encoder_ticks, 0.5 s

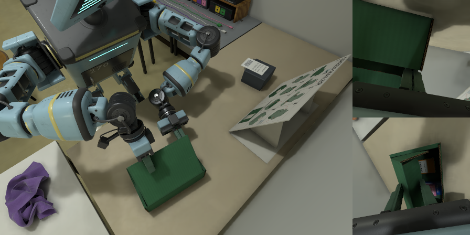R joints 143 28 -102 92 83 -78 -17, 635 -136 151, 40 -6 -91, -90 13 -41, 37. L joints 124 19 -110 107 3 -76 106, 639 15 90, 96 -16 -25, 16 99 1, 2. Torso joints 281. Base. Camera 862 -187 714, -45 34 -83, 63 77 -3
3673,2362,882,3089,2991,1160,1853,37,3453,2269,791,3269,2080,1180,3259,2,281,0,0,2048

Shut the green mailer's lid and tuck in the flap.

3673,2363,879,3095,2980,1165,1864,32,3454,2270,790,3271,2078,1185,3258,17,281,0,0,2048
